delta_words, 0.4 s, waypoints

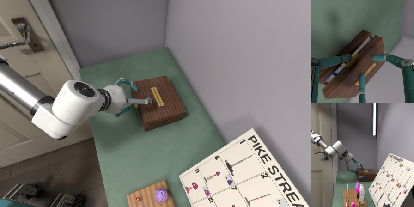R -53 564 378, 41 74 53, 56 -66 50, 55, tips 0 -34 200, 29 17 200, -29 17 200. Base. Camera 645, 1 85 53, 100 -1 0

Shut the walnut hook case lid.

R left 5 down 26 near 2 ccw 1 tipright 7t500501500i501499500m499500500 B500500500
